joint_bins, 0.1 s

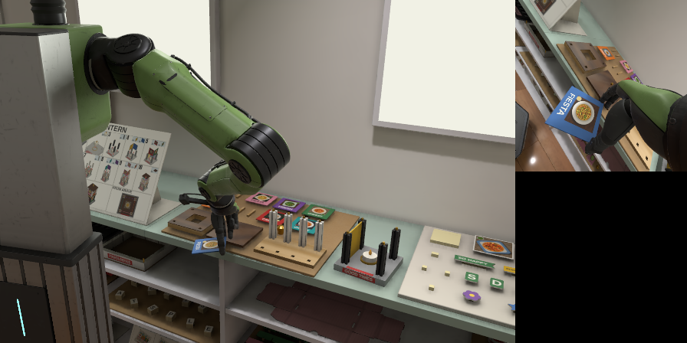R joints -57 58 132 -42 47, 225 -308 73, -6 -11 -99, 99 15 -8, 81, tips 15 -2 125, 24 95 125, 6 93 126, -10 42 59. Torso joints 741. Base. Camera -830 -625 685, 91 20 -35, 22 -98 1

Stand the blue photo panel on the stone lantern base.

133 130 128 109 146 177 128 128 128 128 128 128 128 128 128 128 128 128 128 128 128 128
